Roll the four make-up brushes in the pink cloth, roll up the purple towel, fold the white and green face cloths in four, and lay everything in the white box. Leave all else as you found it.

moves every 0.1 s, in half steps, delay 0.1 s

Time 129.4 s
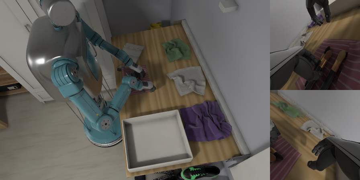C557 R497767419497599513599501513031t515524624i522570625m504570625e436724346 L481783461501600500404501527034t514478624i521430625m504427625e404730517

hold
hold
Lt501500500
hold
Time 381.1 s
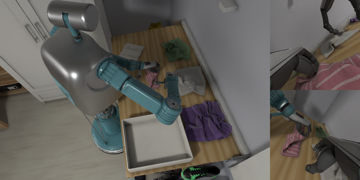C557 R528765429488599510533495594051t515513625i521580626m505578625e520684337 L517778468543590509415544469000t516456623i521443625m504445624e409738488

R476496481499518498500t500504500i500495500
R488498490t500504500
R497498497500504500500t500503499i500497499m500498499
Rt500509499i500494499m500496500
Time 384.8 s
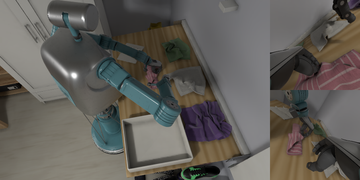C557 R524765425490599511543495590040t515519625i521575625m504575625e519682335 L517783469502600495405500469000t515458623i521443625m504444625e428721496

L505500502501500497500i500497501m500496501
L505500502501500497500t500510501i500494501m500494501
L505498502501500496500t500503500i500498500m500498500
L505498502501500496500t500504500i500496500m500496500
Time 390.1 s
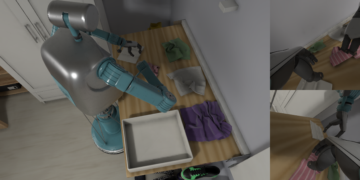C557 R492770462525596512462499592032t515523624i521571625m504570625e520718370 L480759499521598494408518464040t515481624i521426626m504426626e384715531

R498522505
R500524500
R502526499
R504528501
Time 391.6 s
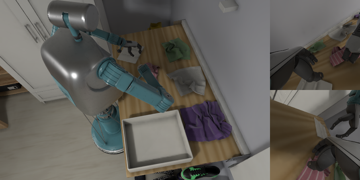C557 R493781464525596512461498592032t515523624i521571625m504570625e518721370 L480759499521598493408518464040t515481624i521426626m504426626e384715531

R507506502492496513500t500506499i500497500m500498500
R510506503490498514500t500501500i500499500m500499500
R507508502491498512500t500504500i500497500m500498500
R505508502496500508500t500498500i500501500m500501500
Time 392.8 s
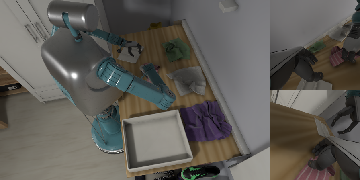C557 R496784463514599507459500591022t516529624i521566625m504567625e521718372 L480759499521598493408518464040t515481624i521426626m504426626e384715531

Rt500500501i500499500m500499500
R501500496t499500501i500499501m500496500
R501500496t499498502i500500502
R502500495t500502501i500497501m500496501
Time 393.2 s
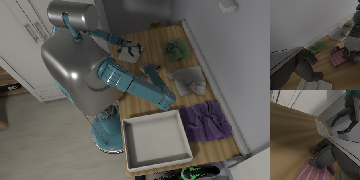C557 R496784463514599508458498591017t515531624i521564625m504564625e521717371 L480759499521598493408518464040t515481624i521426626m504426626e384715531

R503500497503500501500t500504500i500495500m500496500
R501500497t500505500i500493500m500495500
R501500497t500505500i500494500m500495500
R501500497t500505500i500494500m500495500
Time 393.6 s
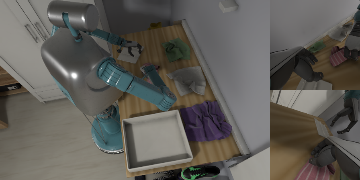C557 R496783462513599509458497591007t515536625i521557626m504559625e521717370 L480759499521598493408518464040t515481624i521426626m504426626e384715531

R501500497t500505500i500493499m500495500
R501500497503500501500t500505500i500493499m500495500
Rt500505500i500494499m500495500
R502500499500500500500t500506500i500495499m500494500
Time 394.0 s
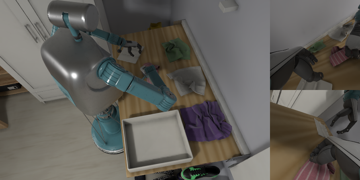C557 R496783461513599510458496591000t515540625i521551626m504553626e521717369 L480759499521598493408518464040t515481624i521426626m504426626e384715531

R500500500t500506499m500494499
Rt500506498m500498499
Rt501512496i499491497m500497498
hold
hold
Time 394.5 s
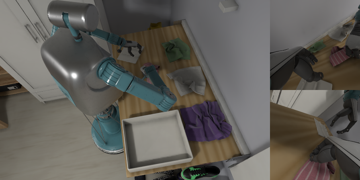C557 R496783461513599510458497591000t514543625i522550626m504549625e521717369 L480759499521598493408518464040t515481624i521426626m504426626e384715531

hold
R499496498
R499492498
R499488496t502512496i498491497
R498486494500502500500t502514495i498490496m500496498
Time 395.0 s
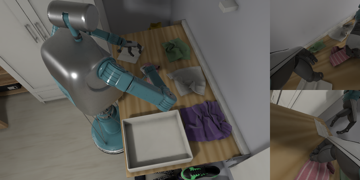C557 R496782461513599510458496591000t514543625i522550626m504549625e522716369 L480759499521598493408518464040t515481624i521426626m504426626e384715531

R499486492t502516494i498489496
R497486492500502500500t503518493i498488495m501495497
R499486492500504500500t503520492i498487494
R501486491t504521491i499485494m501494497
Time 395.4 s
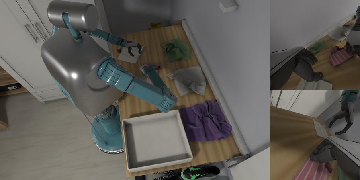C557 R496779459513599510460496592000t513543625i519550626m504549625e522715367 L480759499521598493408518464040t515481624i521426626m504426626e384715531

R503486490498504501500t502504498i502497499m500501500
R501486491499504503500t502503498i505499499m499501500
R501486491501504502500t502501499i504500500m499502501
R503488490501504502500t501503498i501499499m499500500
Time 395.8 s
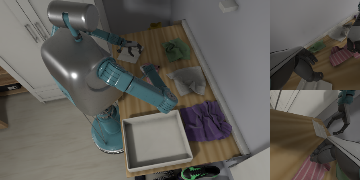C557 R496776458513599509463497593000t514542624i521551626m504550625e522713365 L480760499521598493408518464040t515481624i521426626m504426626e384715531

R505488490499506503500t501504498i500498499
R505488490497508503500i500497499m500499499
R505486490499508503500
R507486489499506504500
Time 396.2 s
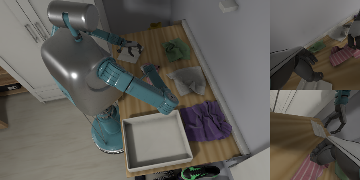C557 R497773455511599507467497595000t514543623i522552626m503550625e523712362 L480760499521598493408518464040t515481624i521426626m504426626e384715531

R507488489499506504500m501499500
R507490489499508504500
R506492492499508504500
R506494494499506503500
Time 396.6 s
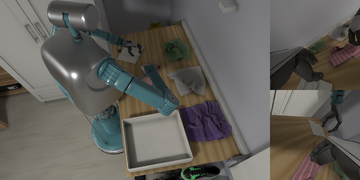C557 R498771453508599507472496596000t514542624i522551626m504550625e523710360 L480759499521598493408518464040t515481624i521426626m504426626e384715531

R505496496
hold
hold
hold
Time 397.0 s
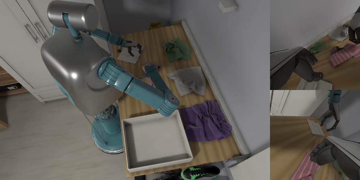C557 R499771453508600506474496596000t514542624i522551626m504550625e523709359 L480759499521598493408518464040t515481624i521426626m504426626e384715531

R497500503499496503500t501503499i500499499
R494502506498490505500t501499500i500501500m500502500
R493504511496486508500t500491500i501509500m500509500
R492504513494484508500t500495500i500505500m500505500
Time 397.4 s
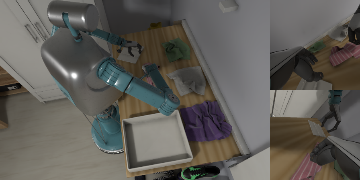C557 R498771454505600505468497595000t515540624i522553625m504552625e524709361 L480759499521598494408518464040t515481624i521426626m504426626e384715531

R492506513494484508500t500491500i500509500m500509500
R491508512496484508500t500496500i499504500m500504500
R493510511496486508500t500492500i499508500m500509500
R495510510496488506500t500497500i499503500m500504500e509496524
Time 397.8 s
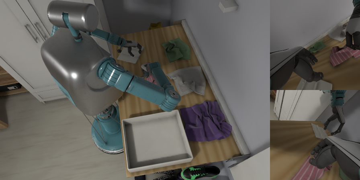C557 R496773456498600502458498591014t514532624i521562625m504561625e525709366 L480759499521598494408518464040t515481624i521426626m504426626e384715531

R496510508497490503500t501494501i500506500m500507500
R498510505497492503500
R499512503
R500514500t500498500
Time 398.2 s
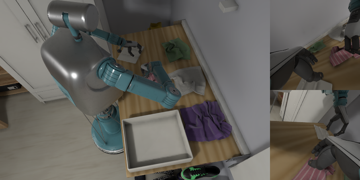C557 R495775457496600499453499588025t515527624i521567625m504567625e526709370 L480759499521598494408518464040t515481624i521426626m504426626e384715531

R500516500
R502518499
R504520501
R504520501
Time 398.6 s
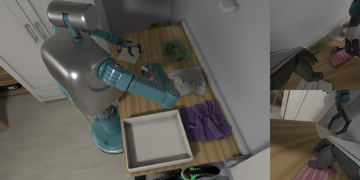C557 R496779457496600499453499588027t515526624i521568625m504568625e526710370 L480759499521598493408518464040t515481624i521426626m504426626e384715531

R504516501
R504514501
R504512501
R504512501
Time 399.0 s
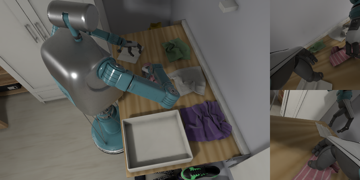C557 R497782457496600499453499588027t515526624i521568625m504568625e525711371 L480759499521598493408518464040t515481624i521426626m504426626e384715531

R503508501
R503504501
hold
hold
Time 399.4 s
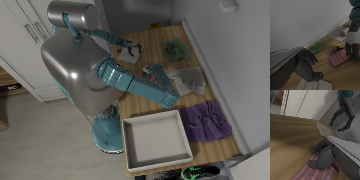C557 R497783458496600499453499588027t515526624i521568625m504568625e525712371 L480759499521598493408518464040t515481624i521426626m504426626e384715531

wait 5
R500504500
R500510500
R500512500
R500508500
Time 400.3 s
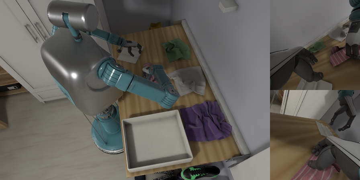C557 R497784458496600499453499588027t515526624i521568625m504568625e525712372 L480759499521598494408518464040t515481624i521426626m504426626e384715531

R499508498
hold
R499506498
hold
hold
hold
Rt500501500
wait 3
R498506501497500499500t500501501
Rm500500501
R498504501497500499500
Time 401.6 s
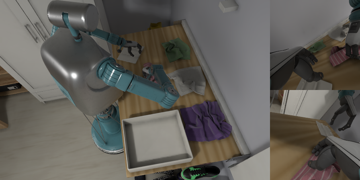C557 R497784458497600498453500588027t515526625i521568625m504567625e525712372 L480759499521598494408518464040t515481624i521426626m504426626e384715531

hold
hold
Rt500501499
hold
Rm500502500
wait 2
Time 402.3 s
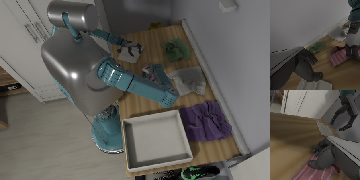C557 R497784458497600497453501588026t515527624i521568625m504567625e525712372 L480759499521598494408518464040t515481624i521426626m504426626e384715531

Rm500502501
hold
hold
R499506498498500501500t499499500m500503502
hold
R499506498497498499500
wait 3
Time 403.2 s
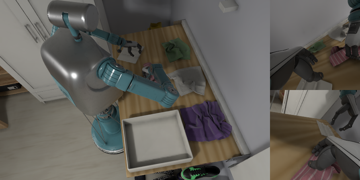C557 R497784458498600497452502588026t515526624i521568625m504567625e525712373 L480759499521598494408518464040t515481624i521426626m504426626e384715531

Rt501500500m500504502
hold
Rm500505502
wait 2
Rt500502500i500498500m500501501
Rt500508499i499495499m500498500
Rt501515496i499490497m500496499
Rt501519494i499488496m500494498
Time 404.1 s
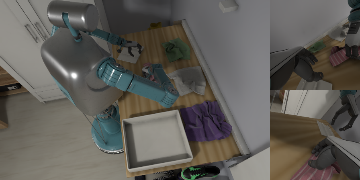C557 R497784458498600497452502588012t516536622i521560624m504564624e525713373 L480759499521598493408518464040t515481624i521426626m504426626e384715531

Rm500494499
R501504497501502502500i500495499
Rt501504499i500496499
R501504497t501504499i500495499m500498500
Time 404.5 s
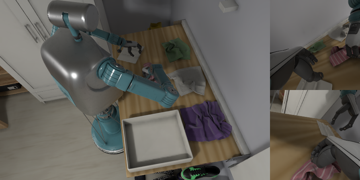C557 R497784458497600497453501588000t516544620i520557623m504559623e525713373 L480759499521598493408518464040t515481624i521426626m504426626e384715531

R500506500t501503500
Rt500501501i500497500m500499501
R501506497t500498501i500499500m500501501
Rt500496502i500501501m500502502
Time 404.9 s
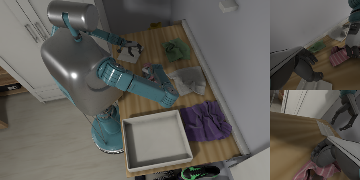C557 R497785458497600498453501588000t516543621i521555623m504557622e525713373 L480759499521598494408518464040t515481624i521426626m504426626e384715531

Rt500495502i500502501
Rt500494502i500503501m500502502
Rt500494502i500503501
Ri500503501m500503502
Rt499495502
Rt499495502i500503501
R501506497t499495502
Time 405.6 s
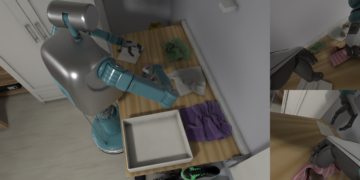C557 R497784458497600498453501588003t516539623i521558624m504557623e525713373 L480759499521598494408518464040t515481624i521426626m504426626e384715531

R501504497501500502500t499497502i501502501m500501502
R501502497503500503500t499500502i501499501m500498502
R501504497505500502500
R501504497t500503501i500496501m500496501
R501504497t500504500i500495500m500495500
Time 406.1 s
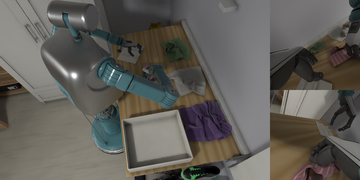C557 R497784458496600500453498588002t516540625i521557626m504555625e525712371 L480759499521597494408518464040t515481624i521426626m504426626e384715531

Rt500505500i500494500m500495500
R499502498t499506500i500493500m500494500
Ri500494499m500494499
Rm500498499
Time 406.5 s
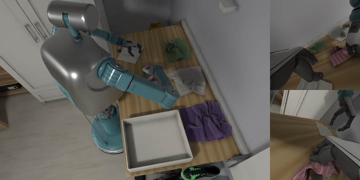C557 R497783458496600500453498588000t515542626i522553626m504552626e525712371 L480759499521598493408518464040t515481624i521426626m504426626e384715531

R502502499t501515495i498489496m500493497
Rt502526490i498485493m501490495
Rt503533486i497481491m501487494
hold
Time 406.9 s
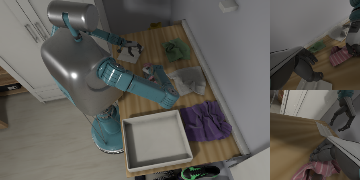C557 R497783458496600500453498588000t514542626i519550625m504550626e525712371 L480759499521598494408518464040t515481624i521426626m504426626e384715531

hold
hold
hold
R499498498
R498496494502500499500
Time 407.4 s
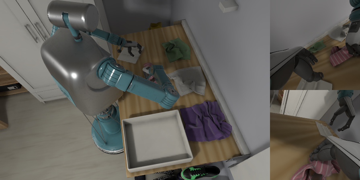C557 R497783458496600500453498588000t515542626i522548625m505551627e525712371 L480759499521598493408518464040t515481624i521426626m504426626e384715531

R498492494501502497500
R497488492503504497500
R499486492
R501486491504504499500
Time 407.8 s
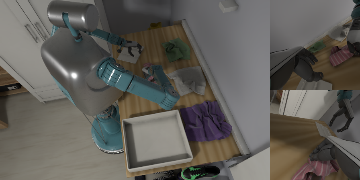C557 R497781456498600502455497589000t515542626i522549625m505551627e525711368 L480759499521598493408518464040t515481624i521426626m504426626e384715531

R501486491502504499500
R501488491500504500500
R501488491500504500500
R501488491500506500500
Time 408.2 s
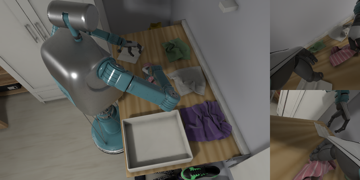C557 R498778454498600503457497590000t515542626i522549625m505551627e525709365 L480759499521598493408518464040t515481624i521426626m504426626e384715531

R503488490500506500500
R503488490500506500500
R503488490500508500500
R505488490500510500500
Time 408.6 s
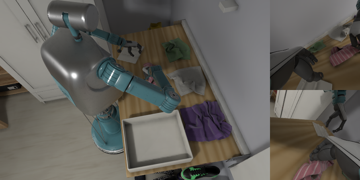C557 R498776452498600503463497593000t515542626i522549625m505550627e525708362 L480759499521598493408518464040t515481624i521426626m504426626e384715531

R505488490500508500500
R505490490500508500500
R504492492500508500500
R504494494500506500500
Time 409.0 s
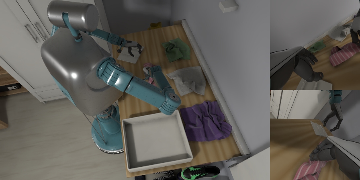C557 R499774450499600503468497595000t515543626i522549625m505550627e524707359 L480759499521598493408518464040t515481624i521426626m504426626e384715531

hold
hold
hold
R501496497
R505492496
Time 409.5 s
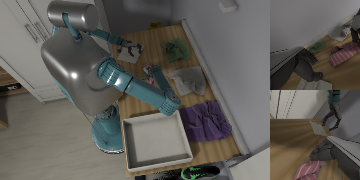C557 R500773450499600503469497595000t515543626i522549625m505550627e524706359 L480759499521598493408518464040t515481624i521426626m504426626e384715531

R510488492500502500500
R512486492
R514486491
R514486491500502500500
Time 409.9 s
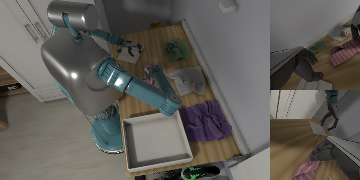C557 R502770448499600503470497595000t515543626i522549625m505550627e525703357 L480759499521598493408518464040t515481624i521426626m504426626e384715531

R514488491
R514490491
R514492491500502500500
R516492492
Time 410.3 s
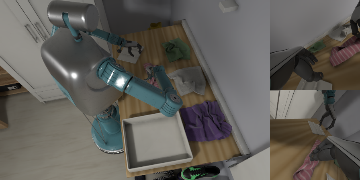C557 R505768446499600503471497596000t515543626i522549625m505550627e525700354 L480759499521598493408518464040t515481624i521426626m504426626e384715531

R516492492
R514494493499502498500
R514498493
R515498495500502500500
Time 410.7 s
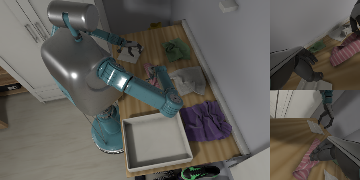C557 R508767445499600503472497596000t515543626i522549625m505550627e525698353 L480759499521598493408518464040t515481624i521426626m504426626e384715531

R517500494
R517500494500502500500
R517504494
R518504496500502500500
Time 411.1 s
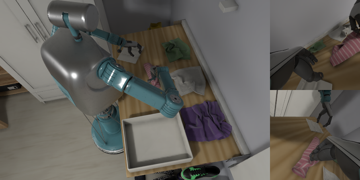C557 R511767444499600503473497596000t515543626i522549625m505550627e525697352 L480759499521598493408518464040t515481624i521426626m504426626e384715531

R518506496500502500500
R518506496
R520508495500502500500
R518508496
